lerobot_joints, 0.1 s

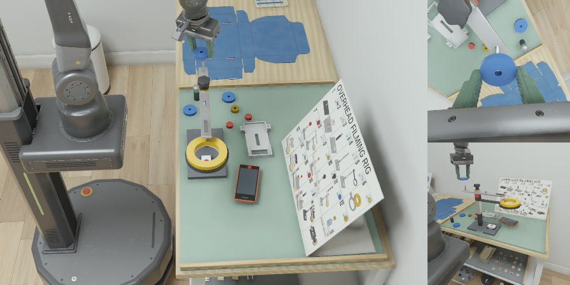R joints -15 9 101 9 62 -49, 423 63 338, 10 18 -98, -87 49 0, 46. Torso joints 483. Base. Camera 411 -1125 1285, 2 66 -75, 100 -4 -1
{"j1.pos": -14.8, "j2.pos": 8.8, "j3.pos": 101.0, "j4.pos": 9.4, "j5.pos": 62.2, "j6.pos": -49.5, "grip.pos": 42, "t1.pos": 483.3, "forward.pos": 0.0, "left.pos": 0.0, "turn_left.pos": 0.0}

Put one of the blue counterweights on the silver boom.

{"j1.pos": -14.9, "j2.pos": 9.1, "j3.pos": 101.1, "j4.pos": 9.4, "j5.pos": 61.7, "j6.pos": -49.5, "grip.pos": 33, "t1.pos": 483.3, "forward.pos": 0.0, "left.pos": -0.1, "turn_left.pos": 0.0}
